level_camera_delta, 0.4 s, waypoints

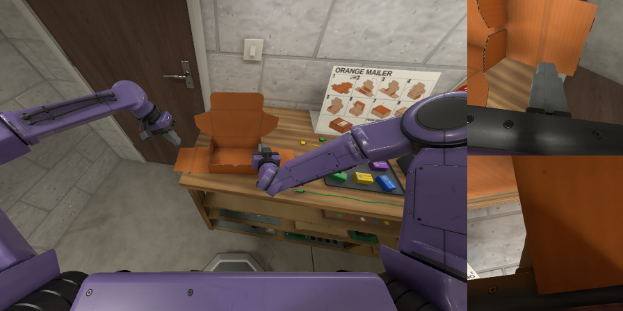R 115 490 422, 0 35 94, -100 0 0, 2. L -222 443 418, 34 94 7, -94 34 6, 0. Base. Head 0 52. Camera 559, 0 79 61, 100 0 0

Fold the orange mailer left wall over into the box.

R500505498501500500498 L433540504498497474500 E501499
